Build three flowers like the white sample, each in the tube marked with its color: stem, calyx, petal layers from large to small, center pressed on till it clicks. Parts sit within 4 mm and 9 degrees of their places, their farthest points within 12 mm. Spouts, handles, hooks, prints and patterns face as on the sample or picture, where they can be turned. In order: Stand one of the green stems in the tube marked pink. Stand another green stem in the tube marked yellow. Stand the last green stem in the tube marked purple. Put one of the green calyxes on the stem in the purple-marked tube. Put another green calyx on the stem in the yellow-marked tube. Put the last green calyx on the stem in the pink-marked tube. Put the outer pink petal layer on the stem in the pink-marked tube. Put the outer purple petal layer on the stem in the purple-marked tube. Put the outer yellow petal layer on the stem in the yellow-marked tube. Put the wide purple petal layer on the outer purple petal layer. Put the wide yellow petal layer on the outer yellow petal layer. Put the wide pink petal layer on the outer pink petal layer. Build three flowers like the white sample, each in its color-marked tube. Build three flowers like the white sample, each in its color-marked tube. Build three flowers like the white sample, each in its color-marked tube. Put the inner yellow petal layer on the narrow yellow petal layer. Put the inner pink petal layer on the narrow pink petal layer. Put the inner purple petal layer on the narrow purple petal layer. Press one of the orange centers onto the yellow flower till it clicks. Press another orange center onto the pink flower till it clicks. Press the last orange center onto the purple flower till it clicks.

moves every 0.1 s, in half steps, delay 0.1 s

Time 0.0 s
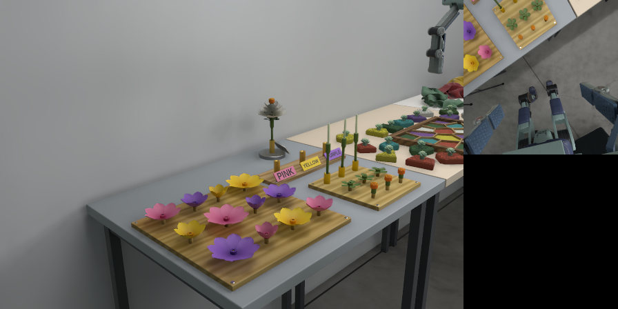C519 R611537469500600500592500540138e625440386

hold
B504499503
B513497509
B525495518
B538492527
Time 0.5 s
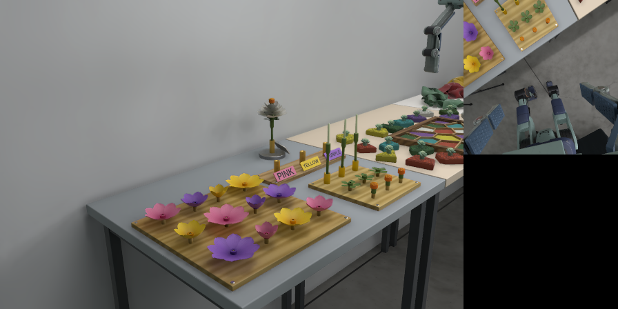C519 R609536472500600501591500541138e624440389

B548491534
B555489540
B559489543
B562488545
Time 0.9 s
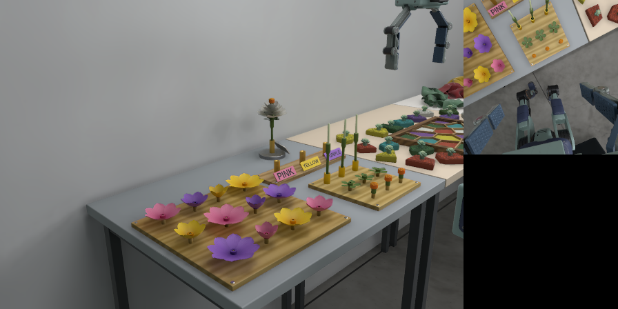C519 R592537491500600501586500551138e618440407

B560489543
B556490541
B549491536
B541492530
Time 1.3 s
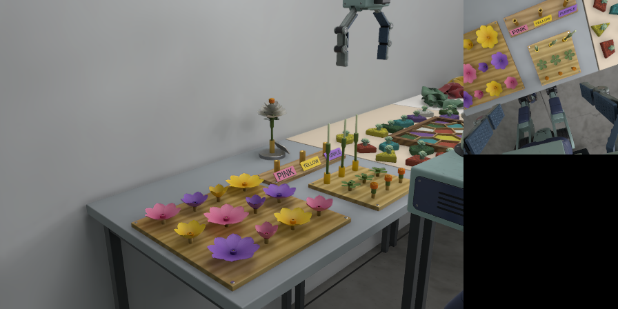C519 R568537513500600500578500563138e604440437

B530494522
B517496513
hold
hold
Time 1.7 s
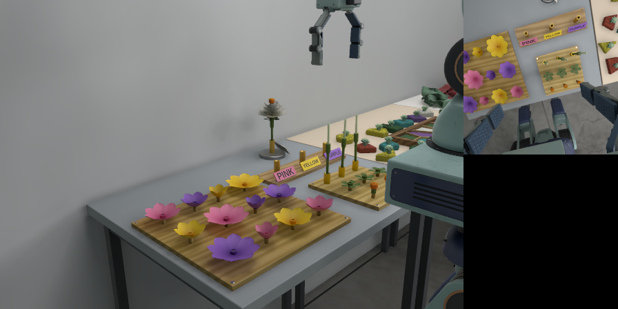C519 R560537519500600500575500566138e599440445

hold
hold
hold
hold
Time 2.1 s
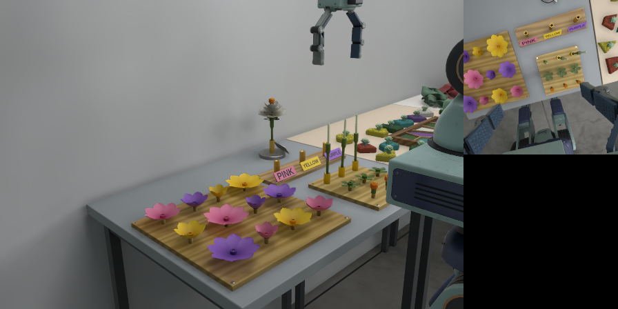C519 R560537519500600500575500566138e599440444

R500506514500500500460
R498514529500500500460
R497528537500500500460
R497540535500500500460
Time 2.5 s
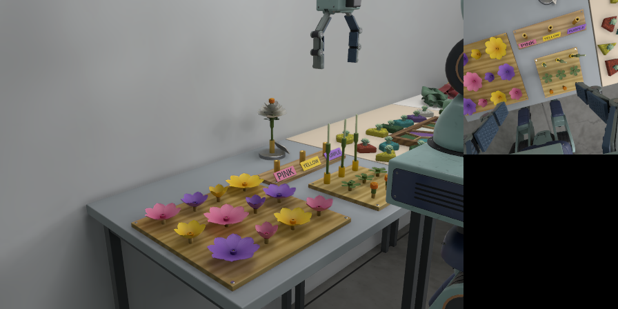C519 R560539523500600500575500566121e596440446

R498550529500500500460
R499554522502500500460
R500556516502500500460
R500556512500500500467
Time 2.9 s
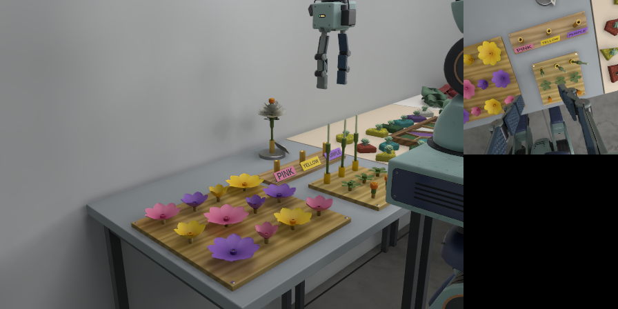C519 R559550529500600500575500566063e588442453

R500556512
R499558510
R501560506
R501566504
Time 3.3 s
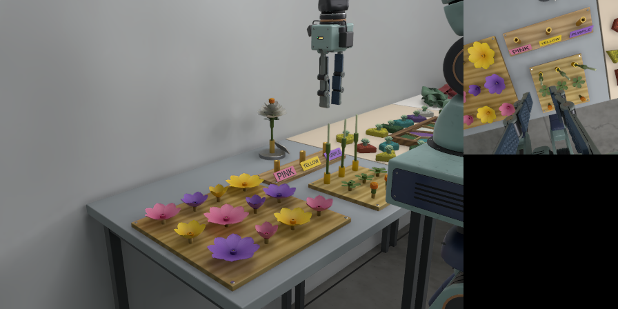C519 R559563531500600499575501566037e582445460

R499576504502500500500
R501586504
R500570502
R502546500
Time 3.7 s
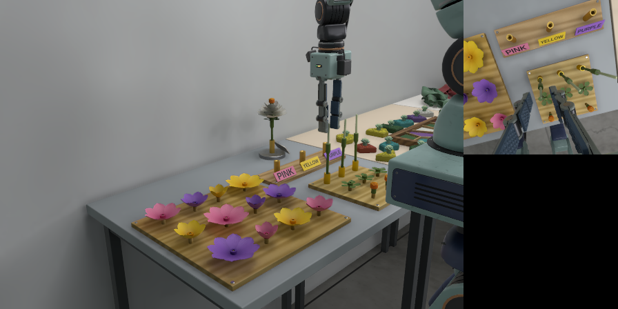C519 R559580532500600500575500566037e575450468

R500520500
hold
hold
hold
hold
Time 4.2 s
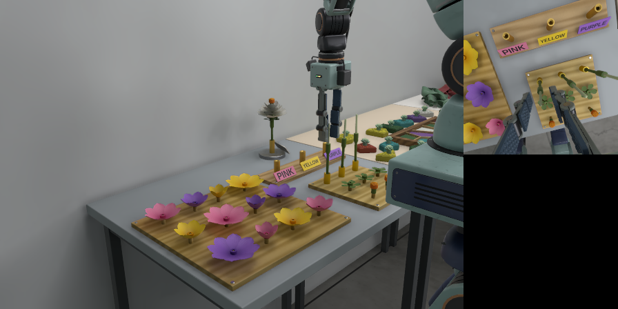C519 R559584532500600500575500566037e573452471

R500510500
R500522500
R500530500
R498534500
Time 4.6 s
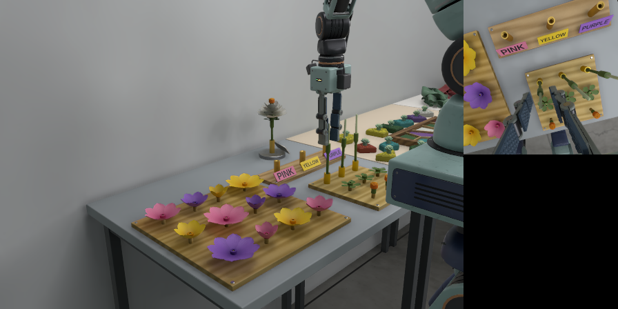C519 R559588532500600500575500566037e572453473

R500532498
R500524500
R500514500
R500504500
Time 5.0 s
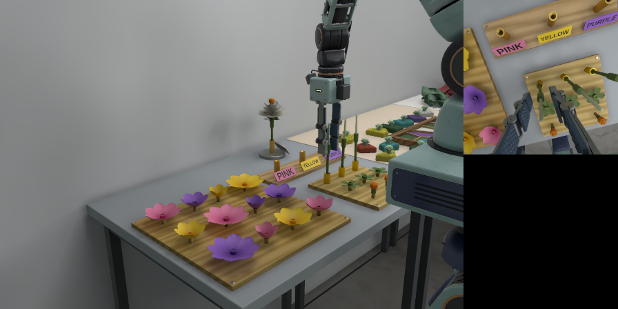C519 R559594532500600500575500566037e570456476

hold
hold
R500500500500500500472
hold
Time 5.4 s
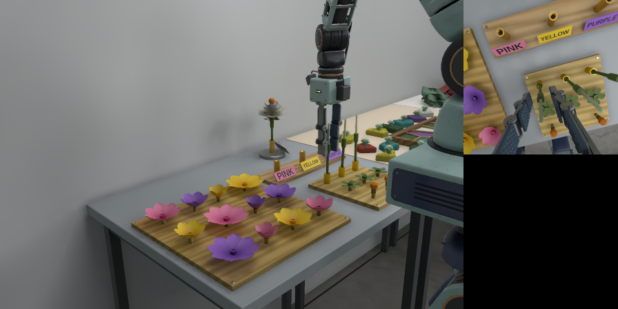C519 R559594532500600500575500566037e570456477

hold
hold
hold
R500500500500500500496
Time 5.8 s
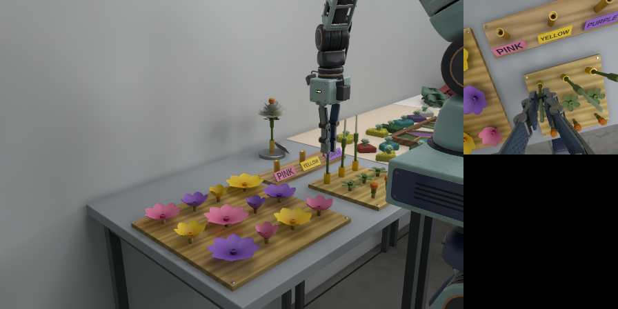C519 R559594532500600500575500566012e570456477

hold
R500500500500500500496
R500498500
R500492500
R500482500
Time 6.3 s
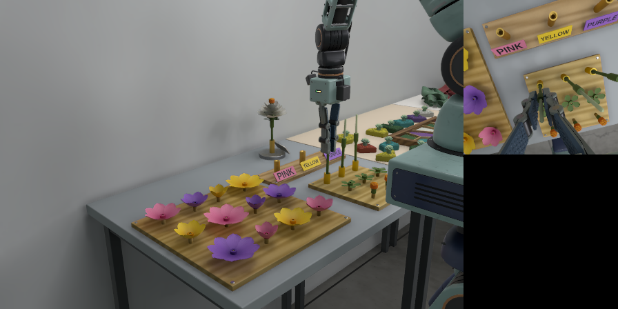C519 R559594532500600500575500566012e570456477

R500462500
R494442503
R468438518e496490474
R438450535
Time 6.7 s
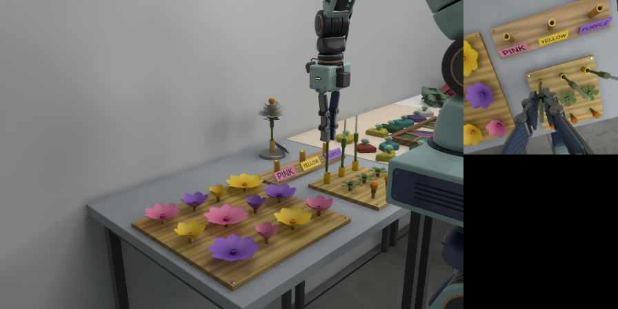C519 R558584532500600500575500566012e572453472

R416474548
R410492553
R406502553
R414508548
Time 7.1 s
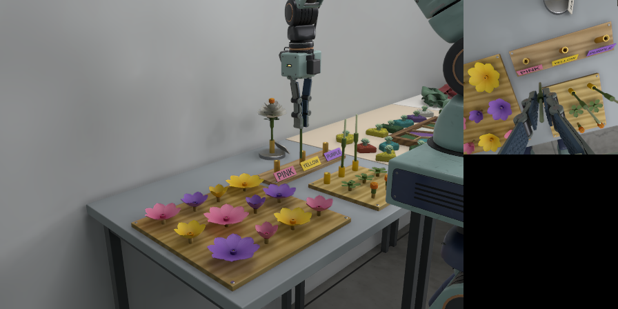C519 R540579543501600499575500566012e565457474

R430508538
R455508524
R480504513
R495500505
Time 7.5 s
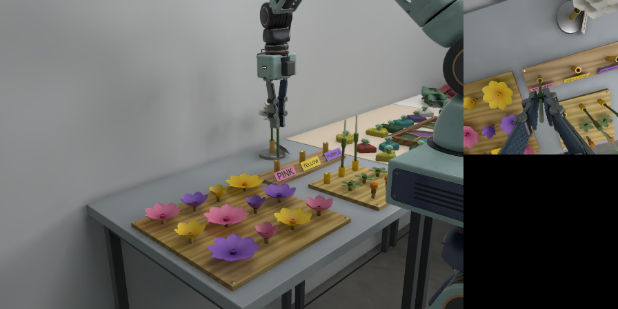C519 R526580550500600500575500566012e556466480

hold
hold
R500506498502500498500
R499512496504500497500
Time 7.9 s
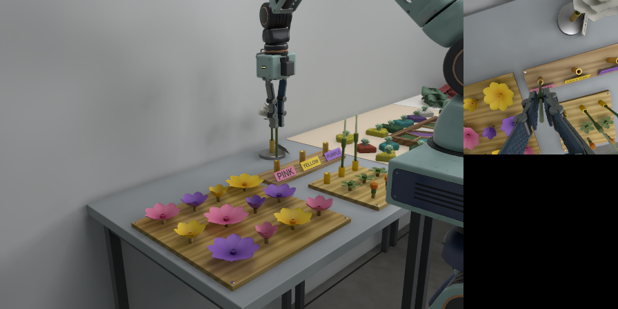C519 R526581550500600500575500566012e556466480

R499516496
R502518498
R502528500
R500536500
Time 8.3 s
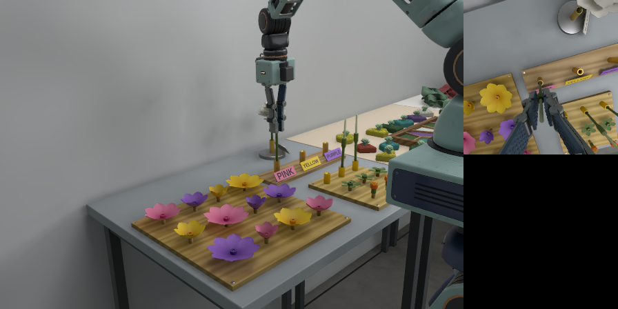C519 R526584549501600501575498566012e555467480

R500538500
R500538500
R500530500
R500518500
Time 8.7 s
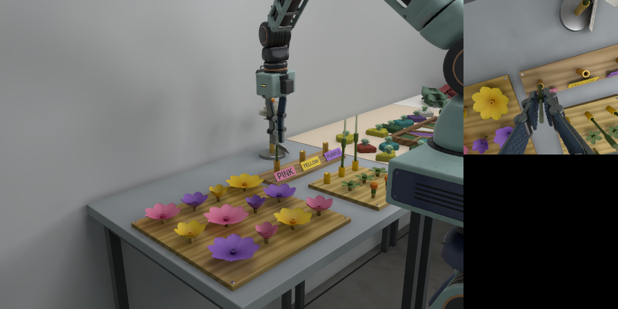C519 R526593549501600501575498566012e553471483

R500508500
hold
hold
R500502500500500500525
hold
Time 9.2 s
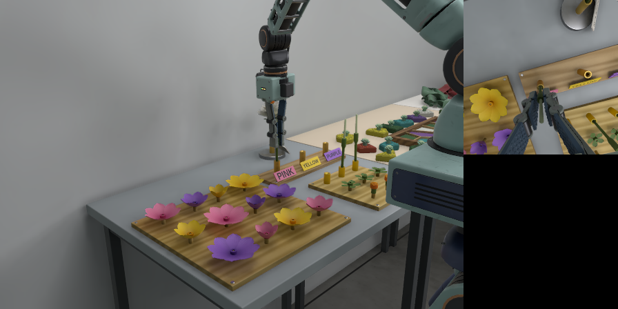C519 R526594549501600501575499566012e553472483

hold
hold
hold
hold
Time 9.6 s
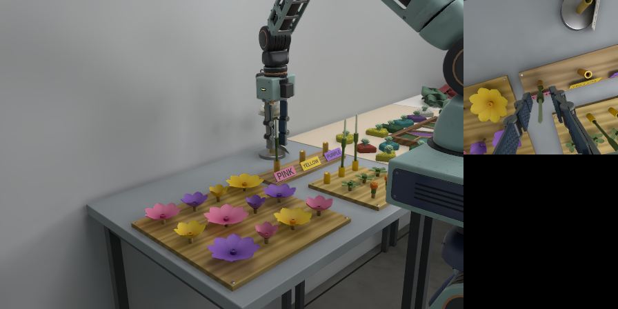C519 R526594549501600501575499566037e553472483

R504500497
R509500493
R516500482
R524500470
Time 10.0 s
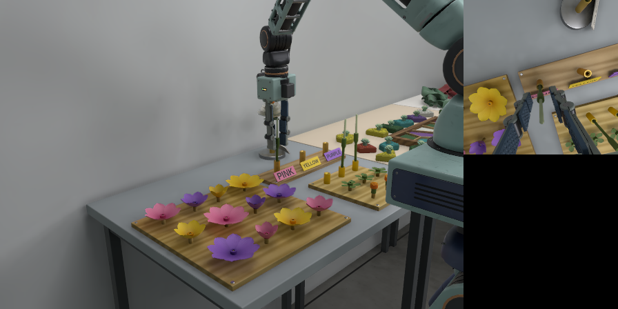C519 R527594549501600501575499566037e553471483

R544500470e515474480
R571498476
R590496492
R598496507498500500500
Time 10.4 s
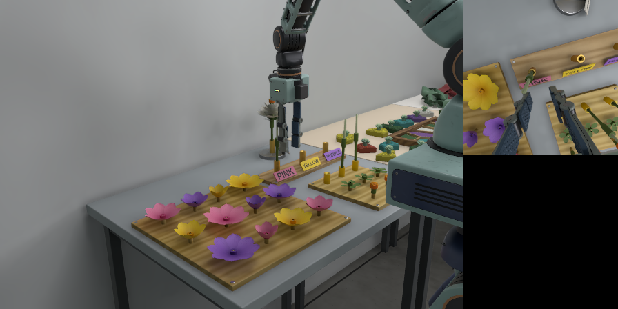C519 R540594543501600502575498566037e560464480

R597496517496500501500
R596496523
R582498523
R557498516
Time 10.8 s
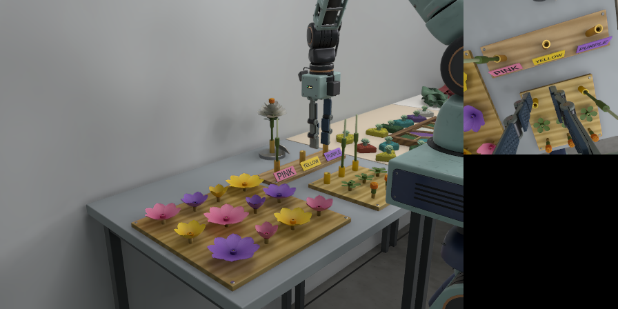C519 R561593547500600500575500566037e570462485

R532498510
hold
R502500502
hold
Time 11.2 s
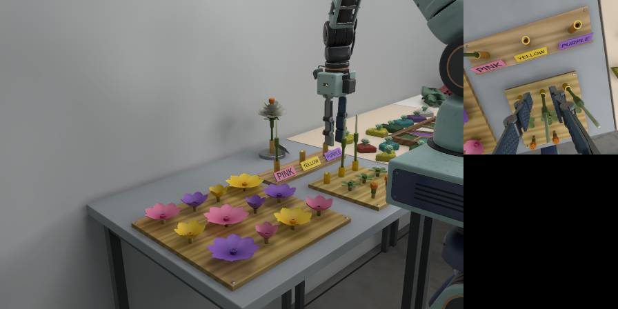C519 R567593549500600500575500566037e572461486

hold
R510502486
R519504475
R523504473
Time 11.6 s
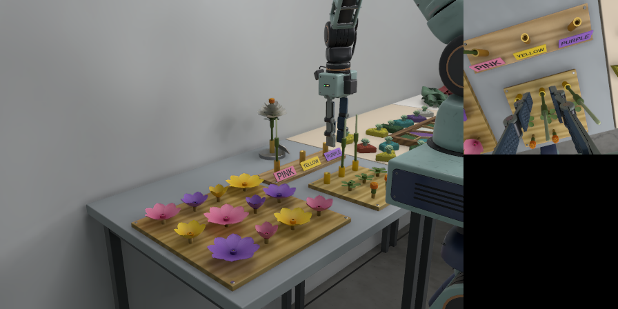C519 R568593547500600500575499566037e572461486

R521504475498500500500
R514502484
hold
R500500500500500500500
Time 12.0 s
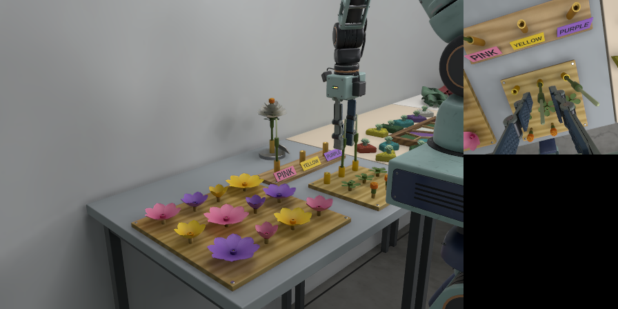C519 R572594543500600500575500566037e575459484

hold
R500500500500500500472
hold
hold
hold
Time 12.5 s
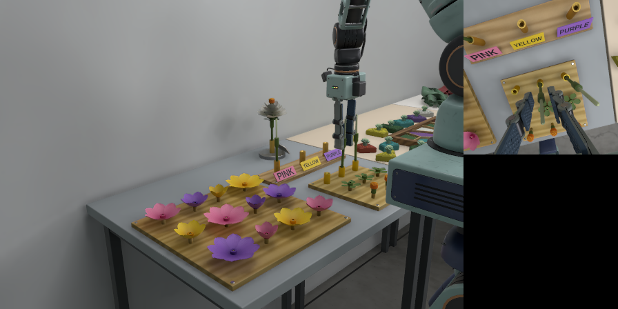C519 R572594543500600500575500566020e575459484

hold
hold
R500498500500500500496
R500494500
R500484500
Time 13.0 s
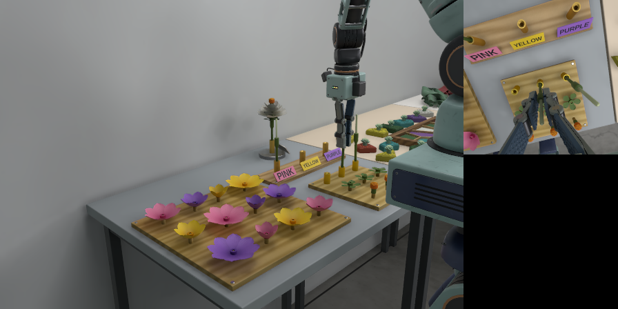C519 R572594543500600500575500566012e575459484

R500460500
R497440505
R477440525
R454452551
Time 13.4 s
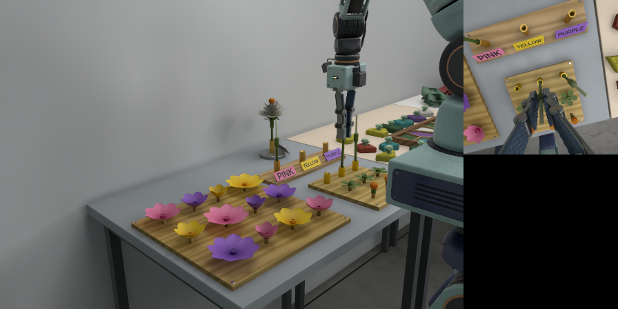C519 R572586543500600500575500566012e576455479

R438474567e465528525
R433492574e457542538
R431504574
R435508571
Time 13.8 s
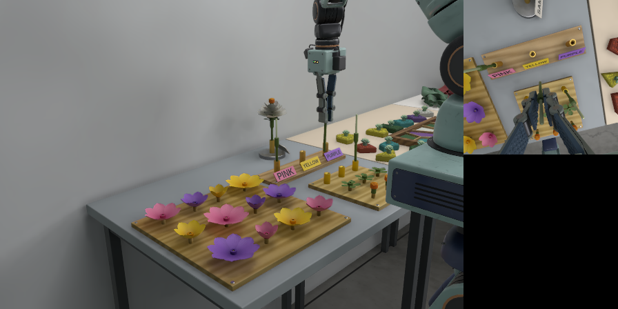C519 R559579556501600499575500566012e570461484

R449508555
R466506535
R484502516
hold
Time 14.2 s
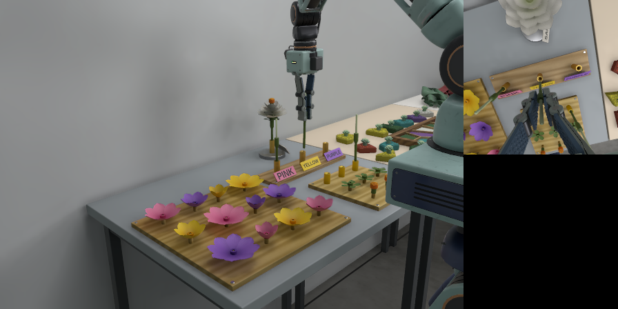C519 R548580568500600499575500566012e564470492

R500500502
hold
R500502500
R500506500500500498500
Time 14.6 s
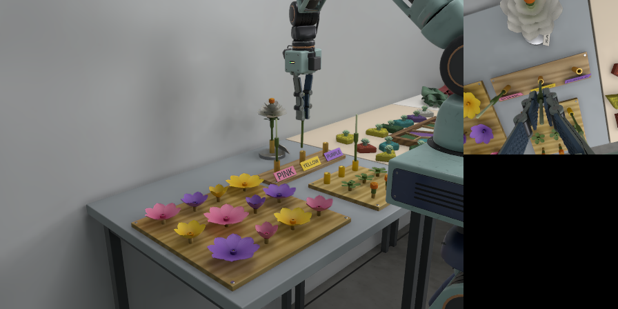C519 R547580569500600500575500566012e564471493

R500512500499500496500
R500516502
R500518502500500498500
R500526500
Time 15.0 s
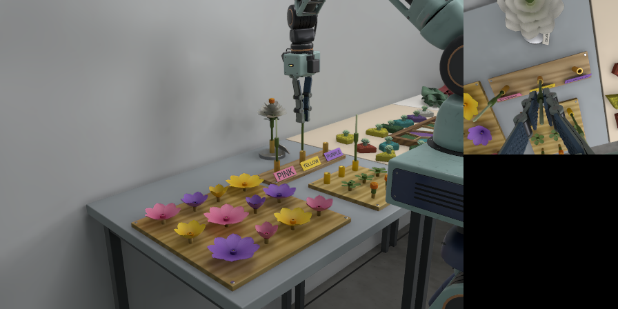C519 R547582569502600499575499566012e563472493

R500534498
R502540498
R500538500
R500532500
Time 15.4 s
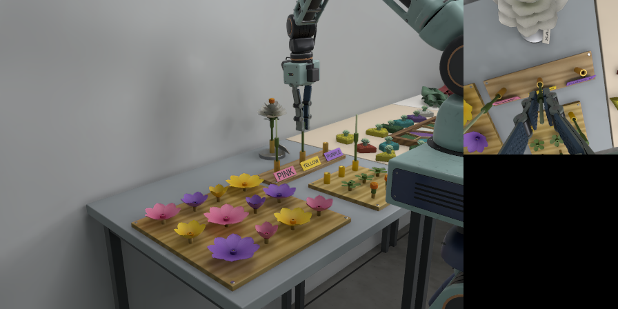C519 R548591569502600499575499566012e562476496

R500520502
R500508500
hold
hold
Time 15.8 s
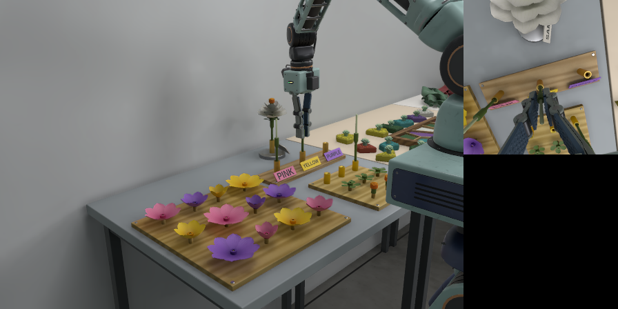C519 R547594569502600499575499566012e561478497

R500502500500500500525
hold
hold
hold
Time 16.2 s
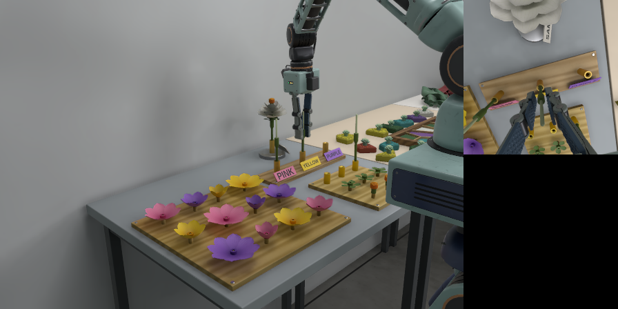C519 R547594569502600499575499566027e561478497

hold
hold
R504500497
R509500491
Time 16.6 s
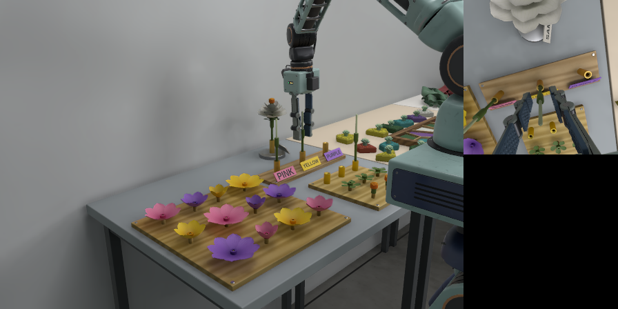C519 R547594569502600499575499566037e561478497

R516500482
R524500470
R546498465
R572496464500500502500
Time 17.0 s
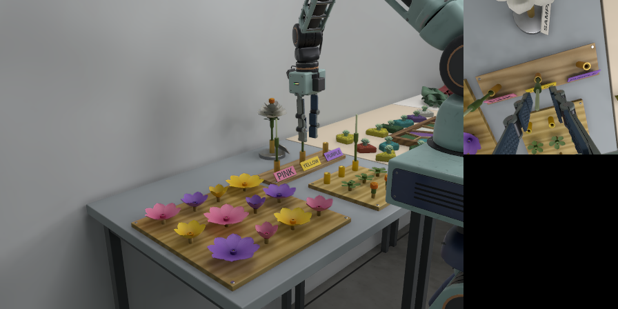C519 R552594564502600499575499566037e563474495

R589494474
R595494489500500502500
R587498498
R563498502
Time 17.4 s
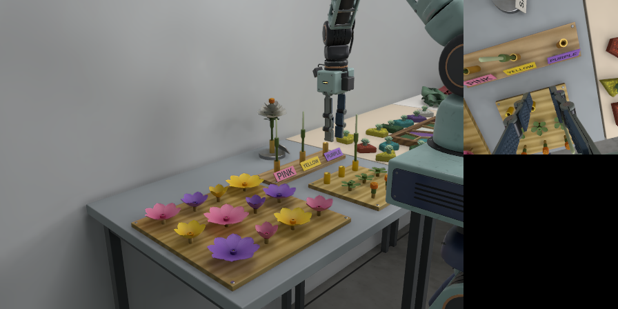C519 R574593560500600500575500566037e575466493

R534498501500500500500
Re500500500
R502500500
hold
